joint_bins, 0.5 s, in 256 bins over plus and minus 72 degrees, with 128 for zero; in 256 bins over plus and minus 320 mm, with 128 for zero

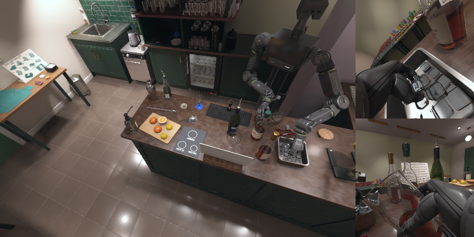R joints 12 1 -58 99 -48 -49 107, 473 149 114, 51 65 -57, 86 -33 39, 81, tips 13 -15 102, 17 82 106, 3 81 107, -11 80 103, -24 81 89. L joints 27 49 -32 87 27 -65 51, 568 399 50, 0 0 -100, -90 -44 0, 31, tips 13 -17 105, 20 -61 105, 6 -61 105, -8 -34 55, -18 -33 50. Torso joints 923. Base. Camera 1396 332 1141, -36 -50 -79, -73 68 -10

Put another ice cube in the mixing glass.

128 128 128 128 128 128 128 216 128 128 128 128 128 128 128 128 128 128 128 128 128 128 128 128 128 128 128 128 128 128 36 128 125 127 128 129 128 128 129 128 128 128 128 128 128 128 128 128 128 128
